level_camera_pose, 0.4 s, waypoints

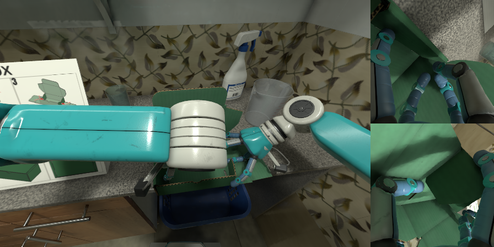R 114 357 214, -71 70 -9, -70 -71 -8, 83, tips 0 -23 118, 72 0 121, 0 73 124, -62 0 123. L -55 301 206, -32 82 48, -94 -20 -28, 10, tips 0 10 123, 69 0 125, 0 -13 123, -13 0 123. Base. Head 0 45. Camera 383, 0 71 71, 100 0 0
R529589303429570491430429492083t500500500i500500500m500500500r500500500 L486575302468582548406480472010t500500500i500500500m500500500r500500500 B500500500 E500500

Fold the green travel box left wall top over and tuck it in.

R530590304430570490430429493091t500493502i489500503r512500501 L484576301467581548408485463010i511500494
